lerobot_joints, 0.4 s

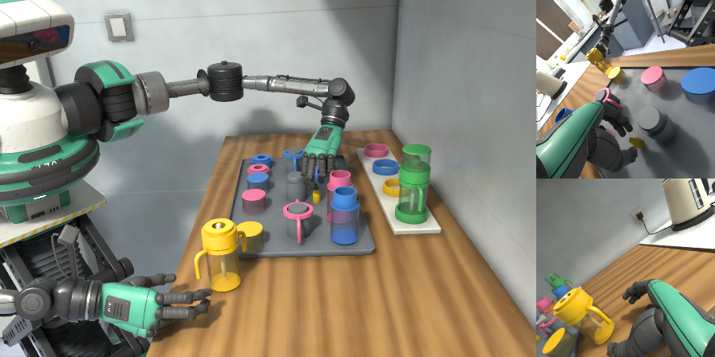R joints 68 49 -79 106 -136 9 -80, 548 23 47, -2 94 -34, 100 3 0, 74, tips 15 2 124, 24 91 125, 6 92 125, -10 40 66, -21 39 60. L joints 103 75 -95 66 129 -89 -93, 484 476 59, 1 0 -100, -14 99 0, 24, tips 15 -27 125, 24 -66 125, 6 -66 125, -10 -41 66, -21 -39 60. Torso joints 198. Base. Camera 1083 -321 516, -63 66 -41, 74 67 -5
{"right_j1.pos": 68.0, "right_j2.pos": 48.8, "right_j3.pos": -78.7, "right_j4.pos": 105.6, "right_j5.pos": -135.8, "right_j6.pos": 9.0, "right_j7.pos": -79.8, "right_grip.pos": 77, "right_thumb_x.pos": 15.1, "right_thumb_y.pos": 2.3, "right_thumb_z.pos": 124.2, "right_index_x.pos": 23.9, "right_index_y.pos": 90.9, "right_index_z.pos": 125.3, "right_middle_x.pos": 6.0, "right_middle_y.pos": 91.6, "right_middle_z.pos": 125.5, "right_ring_x.pos": -9.6, "right_ring_y.pos": 40.0, "right_ring_z.pos": 65.8, "right_little_x.pos": -21.1, "right_little_y.pos": 38.8, "right_little_z.pos": 59.8, "left_j1.pos": 103.2, "left_j2.pos": 75.3, "left_j3.pos": -95.2, "left_j4.pos": 65.6, "left_j5.pos": 128.6, "left_j6.pos": -89.1, "left_j7.pos": -92.9, "left_grip.pos": 25, "left_thumb_x.pos": 15.0, "left_thumb_y.pos": -27.3, "left_thumb_z.pos": 124.6, "left_index_x.pos": 23.6, "left_index_y.pos": -66.4, "left_index_z.pos": 125.4, "left_middle_x.pos": 6.5, "left_middle_y.pos": -66.2, "left_middle_z.pos": 125.1, "left_ring_x.pos": -9.7, "left_ring_y.pos": -40.5, "left_ring_z.pos": 65.7, "left_little_x.pos": -21.0, "left_little_y.pos": -38.9, "left_little_z.pos": 59.7, "t1.pos": 198.1, "forward.pos": 0.0, "left.pos": 0.0, "turn_left.pos": 0.0}

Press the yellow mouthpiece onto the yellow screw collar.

{"right_j1.pos": 68.0, "right_j2.pos": 48.9, "right_j3.pos": -78.7, "right_j4.pos": 105.6, "right_j5.pos": -135.8, "right_j6.pos": 9.0, "right_j7.pos": -79.8, "right_grip.pos": 77, "right_thumb_x.pos": 15.3, "right_thumb_y.pos": 2.6, "right_thumb_z.pos": 124.2, "right_index_x.pos": 23.9, "right_index_y.pos": 90.7, "right_index_z.pos": 125.2, "right_middle_x.pos": 6.0, "right_middle_y.pos": 91.3, "right_middle_z.pos": 125.5, "right_ring_x.pos": -9.6, "right_ring_y.pos": 40.1, "right_ring_z.pos": 65.5, "right_little_x.pos": -21.0, "right_little_y.pos": 38.6, "right_little_z.pos": 59.9, "left_j1.pos": 100.2, "left_j2.pos": 74.8, "left_j3.pos": -95.4, "left_j4.pos": 65.2, "left_j5.pos": 129.3, "left_j6.pos": -86.5, "left_j7.pos": -94.8, "left_grip.pos": 25, "left_thumb_x.pos": 15.2, "left_thumb_y.pos": -27.3, "left_thumb_z.pos": 124.7, "left_index_x.pos": 23.8, "left_index_y.pos": -65.9, "left_index_z.pos": 125.6, "left_middle_x.pos": 6.4, "left_middle_y.pos": -66.4, "left_middle_z.pos": 125.2, "left_ring_x.pos": -9.7, "left_ring_y.pos": -40.5, "left_ring_z.pos": 65.7, "left_little_x.pos": -21.6, "left_little_y.pos": -39.0, "left_little_z.pos": 59.9, "t1.pos": 198.1, "forward.pos": 0.0, "left.pos": 0.0, "turn_left.pos": 0.0}
